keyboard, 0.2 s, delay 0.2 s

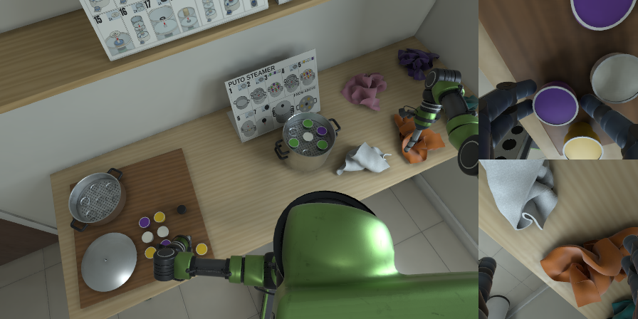R 613 950 563, 1 100 7, 21 -7 97, 126, tips 0 -75 146, 12 74 147, -12 74 147. L -251 1097 125, -2 100 -9, 18 9 98, 45, tips 0 32 146, 12 -30 146, -12 -31 147. Base. Camera 1131, -4 90 43, 100 5 0

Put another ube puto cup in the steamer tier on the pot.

L> x11 thumb 0 -2 0 index 0 1 0 middle 0 1 0
